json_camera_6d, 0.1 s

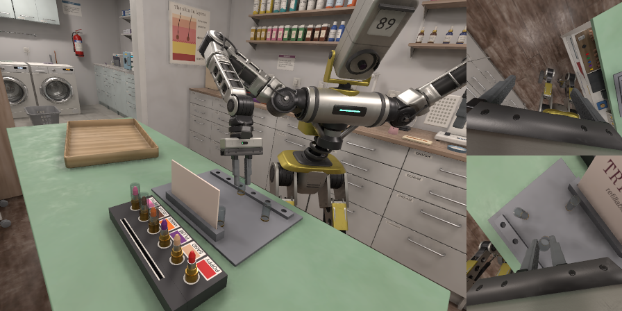R 25 72 664, 2 100 5, -94 4 -33, 22. L 633 -78 602, -9 92 37, -99 -6 -9, 110. Base. Camera 398, 9 -92 -37
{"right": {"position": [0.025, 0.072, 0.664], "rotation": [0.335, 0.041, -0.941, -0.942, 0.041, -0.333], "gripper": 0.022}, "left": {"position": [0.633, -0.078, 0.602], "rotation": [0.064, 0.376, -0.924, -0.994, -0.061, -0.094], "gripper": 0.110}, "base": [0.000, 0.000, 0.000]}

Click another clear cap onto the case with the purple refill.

{"right": {"position": [0.021, 0.027, 0.634], "rotation": [0.315, 0.051, -0.948, -0.949, 0.030, -0.314], "gripper": 0.000}, "left": {"position": [0.632, -0.078, 0.602], "rotation": [0.064, 0.376, -0.924, -0.994, -0.061, -0.094], "gripper": 0.110}, "base": [0.000, 0.000, 0.000]}
